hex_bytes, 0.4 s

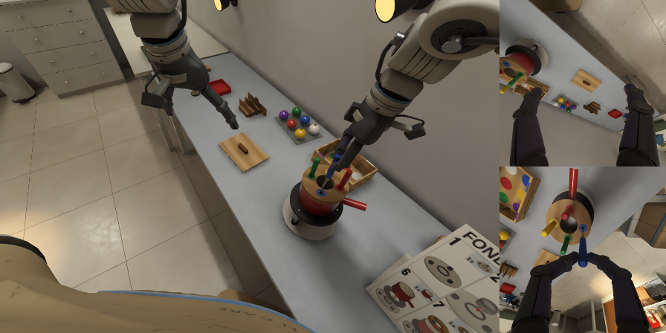R 191 347 303, -17 98 6, -37 -1 -93, 9, tips 0 -13 145, 0 13 146. L -102 271 356, 8 97 23, -95 0 31, 126, tips 0 74 146, 0 -74 147. Base. Camera 1464, 0 77 63, 100 0 0

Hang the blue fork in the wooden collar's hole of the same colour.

83D7FE926800800800FFF800800800800800800800800800800800800000800800800800800800800800800
